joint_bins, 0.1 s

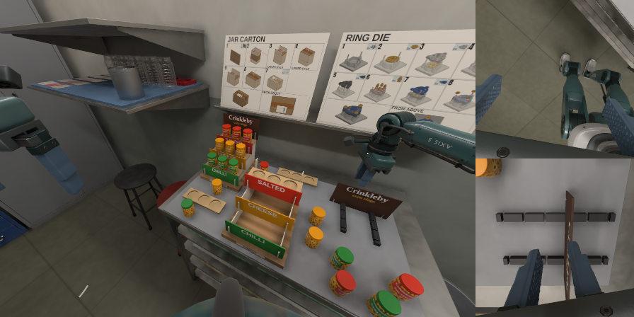R joints 90 63 -92 74 -89 88 -62, 508 -454 177, 0 0 -100, 96 -29 0, 28. L joints 3 125 26 123 -46 91 -139, 296 294 394, 0 0 -100, 0 -100 0, 110. Torso joints 469. Base. Head -2 36. Camera 117 -4 563, 81 -3 -59, -4 -100 0

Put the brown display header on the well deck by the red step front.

126 129 128 120 128 126 131 66 128 128 128 128 128 128 128 255 128 128 128 128 128 128
